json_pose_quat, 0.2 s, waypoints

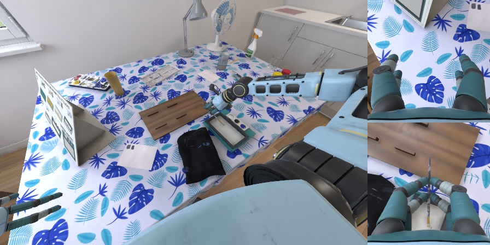R 482 -360 84, 46 26 -85, 50 -87 0, 0, tips 19 -7 130, 19 9 130, -19 8 130, -19 -8 131. L 351 361 122, 46 -21 -86, -42 -91 0, 112, tips 19 66 131, 19 -66 131, -19 -66 131, -19 66 131. Base. Head -26 52. Camera 120 -33 565, 55 -27 -79, -44 -90 0
{"right": {"position": [0.482, -0.360, 0.084], "rotation": [0.069, -0.929, -0.248, -0.266], "gripper": 0.000, "thumb": [0.019, -0.007, 0.130], "index": [0.019, 0.009, 0.130], "middle": [-0.019, 0.008, 0.130], "ring": [-0.019, -0.008, 0.131]}, "left": {"position": [0.351, 0.361, 0.122], "rotation": [0.055, 0.943, -0.210, 0.254], "gripper": 0.112, "thumb": [0.019, 0.066, 0.131], "index": [0.019, -0.066, 0.131], "middle": [-0.019, -0.066, 0.131], "ring": [-0.019, 0.066, 0.131]}, "base": [0.000, 0.000, 0.000], "head": [-0.454, 0.909]}

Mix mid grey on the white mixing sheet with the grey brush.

{"right": {"position": [0.477, -0.361, 0.084], "rotation": [0.069, -0.929, -0.248, -0.267], "thumb": [0.019, 0.002, 0.126], "index": [0.019, -0.008, 0.121], "middle": [-0.019, -0.010, 0.121], "ring": [-0.019, 0.011, 0.120]}}
